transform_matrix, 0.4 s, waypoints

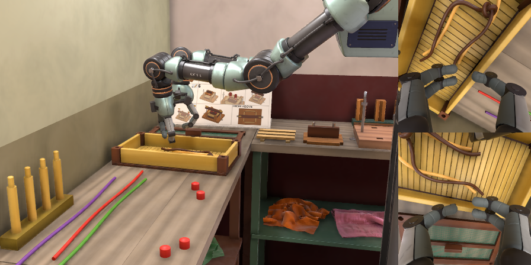R 610 -90 886, 3 14 -99, 97 22 6, 24, tips 0 -21 130, 12 20 131, -12 20 131. L 598 45 884, -7 -17 -98, -46 88 -12, 23, tips 0 20 129, 12 -20 131, -12 -20 131. Base. Camera 185 1385 1278, 23 -94 -26, -97 -23 0
right matrix: -0.223 0.974 0.032 0.610 0.966 0.216 0.145 -0.090 0.134 0.063 -0.989 0.886; gripper: 0.024; thumb: 0.000 -0.021 0.130; index: 0.012 0.020 0.131; middle: -0.012 0.020 0.131
left matrix: -0.886 -0.459 -0.070 0.598 -0.442 0.880 -0.175 0.045 0.142 -0.124 -0.982 0.884; gripper: 0.023; thumb: 0.000 0.020 0.129; index: 0.012 -0.020 0.131; middle: -0.012 -0.020 0.131
base: 0.000 0.000 0.000

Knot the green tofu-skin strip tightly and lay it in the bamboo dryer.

right matrix: -0.002 1.000 -0.004 0.589 1.000 0.002 0.013 -0.116 0.013 -0.004 -1.000 0.883; middle: -0.012 0.019 0.131
left matrix: -0.963 0.258 -0.073 0.597 0.262 0.964 -0.052 0.079 0.057 -0.069 -0.996 0.885; gripper: 0.024; thumb: 0.000 0.021 0.129; index: 0.012 -0.019 0.131
